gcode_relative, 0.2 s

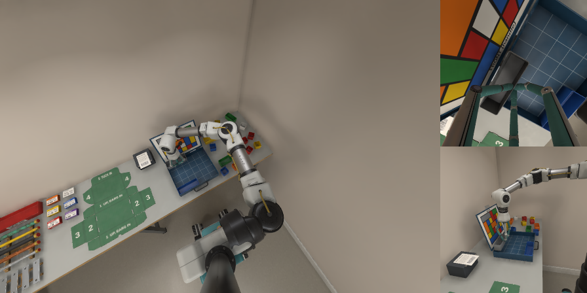R 576 45 938, 5 1 -100, -100 -9 -5, 0, tips 0 -7 198, 4 3 199, -4 3 198. Base. Head -25 60. Camera 40 -33 1979, 44 -21 -87, -43 -90 0

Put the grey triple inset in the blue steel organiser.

G91 G1 X-0.6 Y0.2 Z-12.6 A0.0 B0.0 C0.0 S14.3
